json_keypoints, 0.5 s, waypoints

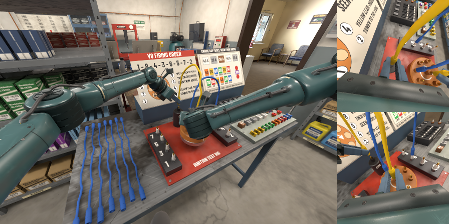R 517 -140 1044, 82 -24 -52, -28 -96 -1, 14. L 659 -80 1053, 29 -64 -71, -91 -41 0, 14. Base. Camera 118 -4 1343, 83 -4 -55, -5 -100 0
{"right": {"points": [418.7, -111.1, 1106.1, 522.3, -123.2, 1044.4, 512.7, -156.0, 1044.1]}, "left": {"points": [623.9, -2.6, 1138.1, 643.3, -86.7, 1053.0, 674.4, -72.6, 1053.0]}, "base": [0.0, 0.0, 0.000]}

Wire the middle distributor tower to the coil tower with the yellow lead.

{"right": {"points": [421.0, -115.8, 1104.9, 522.6, -134.5, 1043.0, 516.9, -154.0, 1042.8]}, "left": {"points": [623.1, -4.0, 1132.0, 648.0, -84.8, 1046.2, 666.4, -76.6, 1046.2]}, "base": [-0.1, 0.0, 0.000]}
